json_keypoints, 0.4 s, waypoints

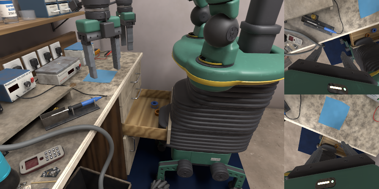R 421 32 492, 0 0 -100, 53 -85 0, 76. L 419 360 509, -1 0 -100, -59 -81 0, 76. Base. Camera 244 833 713, 12 -85 -52, -99 -12 -2
{"right": {"points": [421.0, 31.9, 612.1, 395.6, 72.4, 492.1, 446.3, -9.2, 492.2]}, "left": {"points": [419.5, 359.8, 629.0, 390.5, 321.3, 509.0, 447.2, 398.8, 508.9]}, "base": [0.0, 0.0, 0.000]}

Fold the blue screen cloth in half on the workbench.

{"right": {"points": [443.2, 26.3, 588.8, 412.6, 54.1, 468.9, 473.3, -0.9, 468.7]}, "left": {"points": [444.2, 289.4, 600.4, 410.7, 265.2, 480.5, 477.0, 313.5, 480.3]}, "base": [0.0, 0.4, 0.000]}
